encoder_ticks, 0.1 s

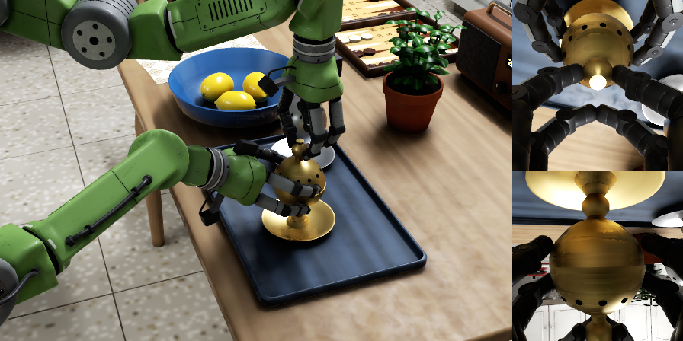R joints -42 -6 -9 111 137 48 112, 495 59 91, 82 29 -50, -33 94 0, 71, tips 19 -43 146, 18 43 147, -18 44 146, -18 -44 146. L joints -16 -1 61 50 125 142 72, 524 70 158, 0 0 -100, -35 94 0, 20, tips 18 17 146, 18 -18 146, -18 -7 142, -18 5 141. Torso joints 736. Camera 267 -811 754, 16 80 -58, 98 -20 -1
1574,1977,1940,3313,3611,2597,3325,71,19,-43,146,18,43,147,-18,44,146,-18,-44,146,1864,2041,2737,2612,3467,3660,2863,20,18,17,146,18,-18,146,-18,-7,142,-18,5,141,736

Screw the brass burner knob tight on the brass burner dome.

1574,1978,1940,3315,3613,2600,3322,70,19,-43,146,18,43,146,-18,4,136,-18,-4,136,1851,2030,2802,2533,3503,3609,2555,5,18,4,141,18,0,139,-18,-3,141,-18,1,140,735
